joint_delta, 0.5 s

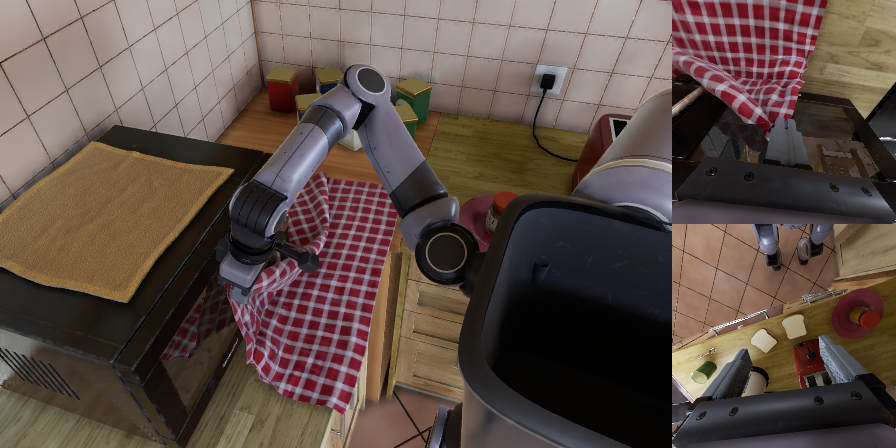R joints 154 20 -121 83 -32 98 -130, 374 -124 401, 0 0 -100, 0 100 0, 94. L joints 129 44 47 127 -103 -81 -86, -96 545 219, -4 28 -96, -99 -11 1, 3. Torso joints 420. Camera -461 181 844, 64 33 -69, 44 -90 -2

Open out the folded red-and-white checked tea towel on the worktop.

L475567620535372550489499
